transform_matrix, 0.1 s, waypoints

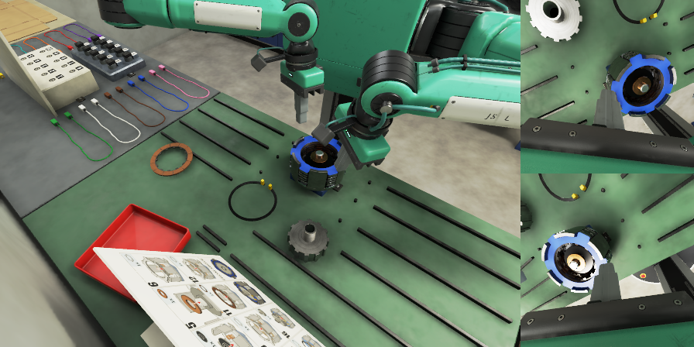R 354 2 982, 12 14 -98, -58 -80 -18, 0. L 451 136 980, -11 -19 -98, -66 -72 21, 0. Base. Camera 877 214 1418, -56 -36 -75, -51 86 -3
right matrix: 0.808 -0.578 0.117 0.354 -0.589 -0.795 0.142 0.002 0.011 -0.183 -0.983 0.982; gripper: 0.000
left matrix: 0.742 -0.662 -0.105 0.451 -0.669 -0.720 -0.185 0.136 0.047 0.208 -0.977 0.980; gripper: 0.000
base: 0.000 0.000 0.000

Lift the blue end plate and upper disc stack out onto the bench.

right matrix: 0.771 -0.624 0.127 0.340 -0.637 -0.755 0.157 0.005 -0.002 -0.202 -0.979 0.982
left matrix: 0.770 -0.627 -0.122 0.449 -0.639 -0.753 -0.159 0.135 0.007 0.200 -0.980 0.984
base: 0.001 0.000 0.000
